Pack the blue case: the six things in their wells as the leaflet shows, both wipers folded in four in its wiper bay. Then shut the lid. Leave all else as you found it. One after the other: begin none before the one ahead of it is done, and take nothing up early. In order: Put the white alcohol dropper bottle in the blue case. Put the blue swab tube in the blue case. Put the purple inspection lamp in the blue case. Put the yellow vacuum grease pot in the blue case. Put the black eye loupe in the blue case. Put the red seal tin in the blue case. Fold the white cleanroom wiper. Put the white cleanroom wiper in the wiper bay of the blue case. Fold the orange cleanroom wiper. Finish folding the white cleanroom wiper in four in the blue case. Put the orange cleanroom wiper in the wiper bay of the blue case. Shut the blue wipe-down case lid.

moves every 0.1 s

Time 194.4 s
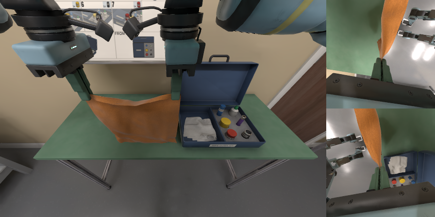C545 R510544305504600499500501600002e581509287 L454545305496600499499499400002e389512272 E500544

R500506487 L499506487
R499513473 L499512473501500500500
R499519465501500498500 L499519465501500501500
R499525464 L499525464500500502500
R500534474499500499500e503508503 L499534474e490510495
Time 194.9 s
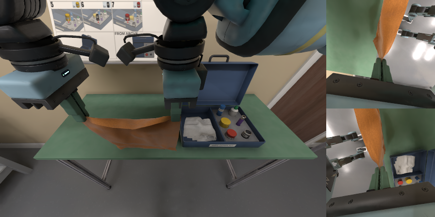C545 R510552291505600501500499600002e583511288 L453553291494600501499501400002e384515269 E500544

R501541485 L500542486499499500500e490514498
R500545494 L500545495499499499500e493519502
R500546501500500501500 L500545501500500498500e494522503
R500545508500500502500 L500545508500500498500e495522504
R500542515500500503500 L500542515500500498500
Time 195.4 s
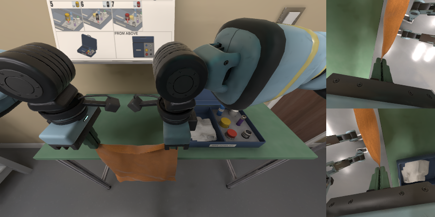C545 R510577289505600500500500600002e584522291 L453578289496600500500500400002e381525270 E500544

R500538524500500503500 L500537525500500498500
R500531533501500503500 L500531533501500497500
R500523540504500502500 L500523540504500498500
R499516545507500501500e498508502 L500516545507500499500e508507509
R500509547510500501500e496501501 L501508548510500499500e508501508
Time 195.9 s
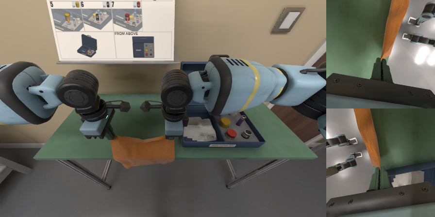C545 R510593307501600504500496600002e585533293 L453593308499600504499504400002e383534275 E500544

R500503549512500501500e496499501 L501502550512500499500
R500499550513500500500e495499502 L501500550513500500500
R500499551513500500500e493499502 L500499551514500500500
R499499550513500500500 L500498550514500500500
R499500547513500500500 L500499547513500500500
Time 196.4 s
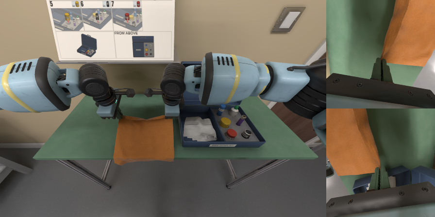C545 R510593335500596527500473596002e582532294 L453594335500596527499527404002e388535279 E500544

R500499536510500500500 L501498537510500499500
R500499524507500500500 L501498525507500499500
R499499512 L501498513504500500500
hold
R500499500501500501500
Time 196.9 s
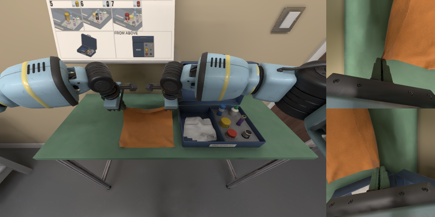C545 R510593346501593537500463593002e580534295 L454594347500593537499537407002e391536281 E500544

hold
R500500500500500500500
hold
hold
hold
R499500499 L499499500
